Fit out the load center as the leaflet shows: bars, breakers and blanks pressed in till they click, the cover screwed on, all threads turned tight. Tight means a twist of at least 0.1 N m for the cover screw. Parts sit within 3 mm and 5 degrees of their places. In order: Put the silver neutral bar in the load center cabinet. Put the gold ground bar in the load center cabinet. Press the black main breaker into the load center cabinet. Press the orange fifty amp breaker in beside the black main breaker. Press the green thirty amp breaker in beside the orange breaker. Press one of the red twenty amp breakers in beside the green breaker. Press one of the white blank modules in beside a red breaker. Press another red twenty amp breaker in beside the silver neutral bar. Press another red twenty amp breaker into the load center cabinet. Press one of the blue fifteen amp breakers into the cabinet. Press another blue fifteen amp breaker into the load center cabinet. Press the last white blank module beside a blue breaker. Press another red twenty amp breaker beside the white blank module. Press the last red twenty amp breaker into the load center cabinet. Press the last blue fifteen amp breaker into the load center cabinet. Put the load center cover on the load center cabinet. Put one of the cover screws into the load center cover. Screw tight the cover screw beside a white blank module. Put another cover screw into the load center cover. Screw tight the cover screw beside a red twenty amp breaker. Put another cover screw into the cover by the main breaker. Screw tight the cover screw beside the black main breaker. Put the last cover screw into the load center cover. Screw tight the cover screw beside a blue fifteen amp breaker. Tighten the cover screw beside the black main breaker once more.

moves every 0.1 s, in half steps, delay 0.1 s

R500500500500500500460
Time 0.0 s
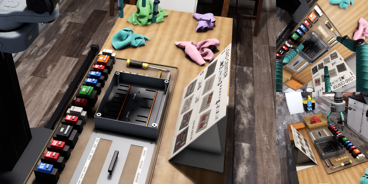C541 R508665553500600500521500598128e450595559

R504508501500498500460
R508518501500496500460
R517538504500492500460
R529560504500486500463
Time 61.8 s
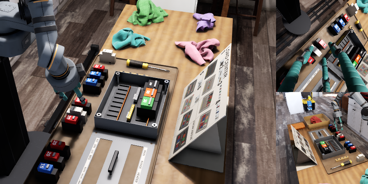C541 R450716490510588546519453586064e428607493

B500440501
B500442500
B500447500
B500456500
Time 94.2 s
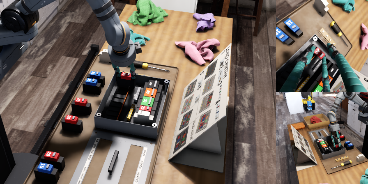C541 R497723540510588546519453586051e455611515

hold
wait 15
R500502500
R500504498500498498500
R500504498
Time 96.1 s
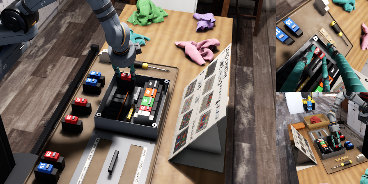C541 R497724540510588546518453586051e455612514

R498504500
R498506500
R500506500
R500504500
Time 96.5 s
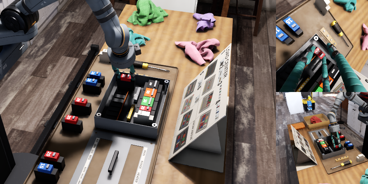C541 R496725540510588546518453586051e455612514

R500504500
hold
hold
hold
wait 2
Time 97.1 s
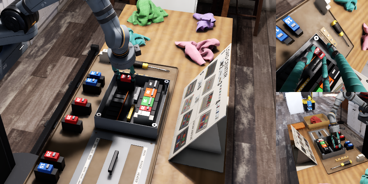C541 R496726540510588546518453586051e456613514

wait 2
R500506500
R500514500
R500516500
R500518500
R500520500
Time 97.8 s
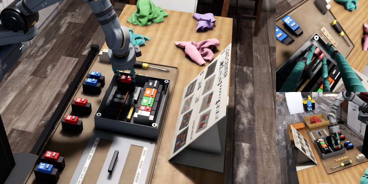C541 R497727540510588546518453586051e457614514

R500522500
hold
R500524500
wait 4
R500522500
R500512500
R500502500498500500514
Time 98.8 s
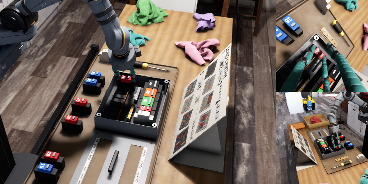C541 R497727540510588546518453586051e457614514

R498500500
R498500500500500498500
hold
hold
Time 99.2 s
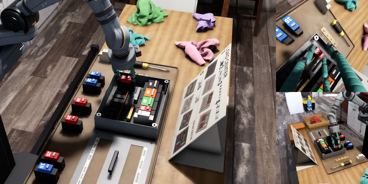C541 R497727540510588546518453586052e456613514

hold
hold
hold
hold
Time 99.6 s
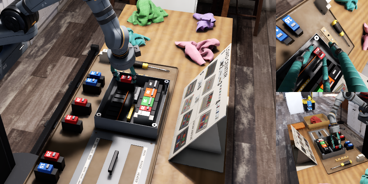C541 R496727540510588546518453586065e456613514

hold
R502488500
R502472500
R500452500
R498438498500500500497
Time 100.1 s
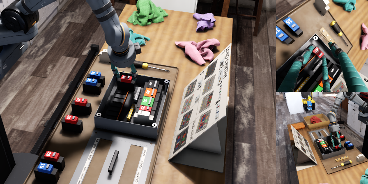C541 R497721540510588546518453587065e453609515

R491442493
R480458485
R459478470
R440494452500500502500
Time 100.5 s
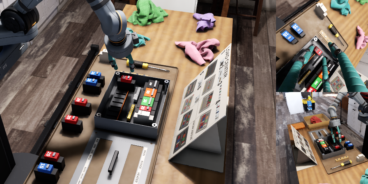C541 R493712538511588545518453587062e448604515

R427500442
R420500435
R418502435
R418502437500500502500e462488461
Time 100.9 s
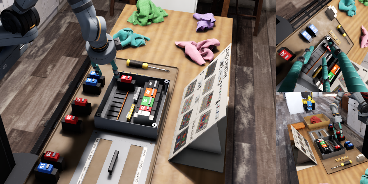C541 R477711524511588546518453586062e439599508

R418502437e460490463
R420504441
R429510446
R443518456
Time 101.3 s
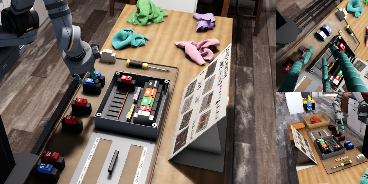C541 R459712510511588546518453586062e429596497

R463530471
R482538487
R495532495
R500520500
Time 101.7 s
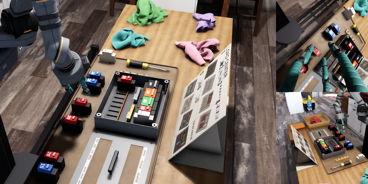C541 R454718506511588546518452586062e430598490

R500510500
hold
hold
hold
hold
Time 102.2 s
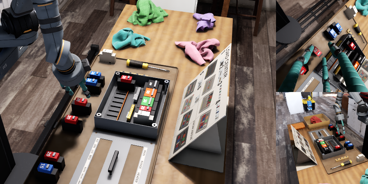C541 R454720506510588546518453586062e431600489

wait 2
R500512500500500502500
R500526500
R502536500
R500540500
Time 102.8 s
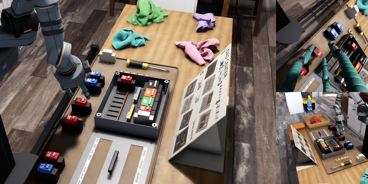C541 R454723506509588546519453586062e434604486

R500532502
R500518500
hold
R500502500
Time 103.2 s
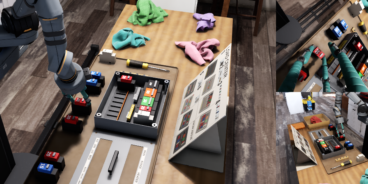C541 R454729506509588546519453586062e436607484

hold
hold
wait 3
R500502500500498500460
R500502500500498500460
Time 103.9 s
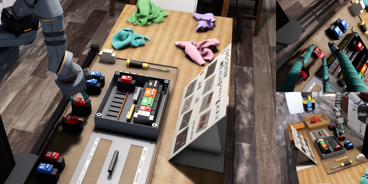C541 R454729506510588546519453586062e436607484

R500502500500500500460
R500500500500500500460
R500500500500500500460
R500500500500500500460
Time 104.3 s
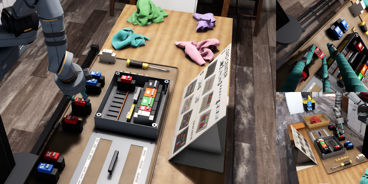C541 R454730506509588546518453587052e436608484

R500500500500500500460
R500498500
R500484500
R502466502
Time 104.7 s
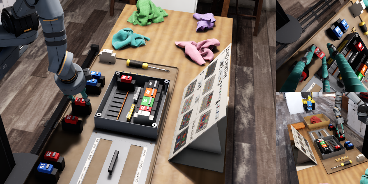C541 R454728506509588546518453587051e436606485

R509440505
R522420511
R542418522
R564428535
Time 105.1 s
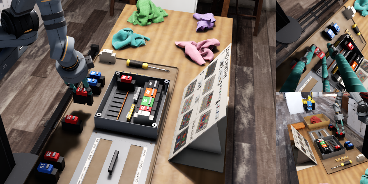C541 R458713508509589545518454587051e431596495

R583450544
R594472549502502498500
R598490550
R596498550
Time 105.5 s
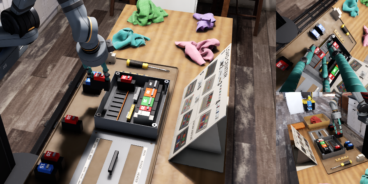C541 R475706517509589545519454587051e434596503

R588510550
R573524544
R552544539
R533558531
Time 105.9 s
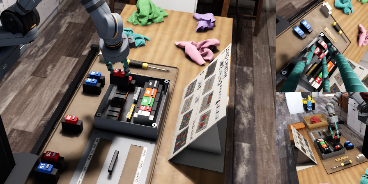C541 R492710527509589546518454587051e445602508

R516560524
R507554517
R501540510
R501524506
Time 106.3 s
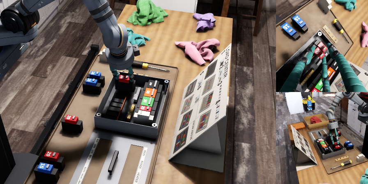C541 R495722533510588546518453586051e453610510

R500510502500500500500
hold
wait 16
R500502502
R500504502500498500500
